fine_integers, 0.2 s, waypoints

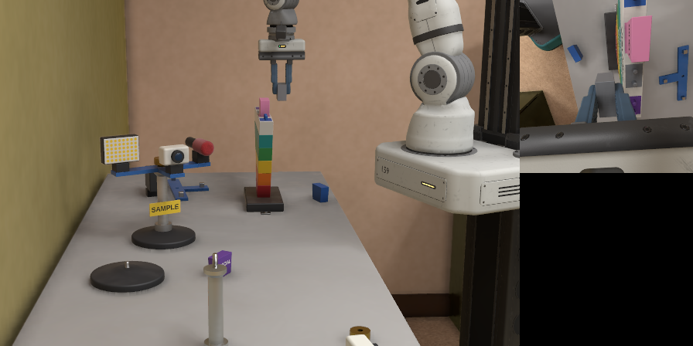R 270 -357 282, 0 0 -100, 92 -38 -1, 21. Base. Camera 1187 1431 533, -42 -88 -22, -90 43 0
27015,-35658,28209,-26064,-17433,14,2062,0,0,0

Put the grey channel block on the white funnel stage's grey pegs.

28050,-36046,28093,-26067,-17428,10,4,-12,-1,2
